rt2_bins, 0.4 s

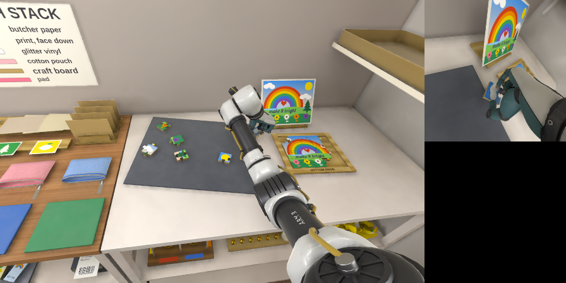R 503 -591 45, 0 1 -100, -8 -100 -1, 24, tips 16 20 107, 17 73 108, 7 45 62, -10 42 56, -22 42 51. Base. Head -35 38. Camera 108 -55 579, 58 -45 -68, -58 -81 5

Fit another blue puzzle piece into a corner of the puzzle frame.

0 87 69 121 128 128 58 233 128 128 128 128 128 128 128 128 128 128 128 128 128 128 128 128 128 128 128 128
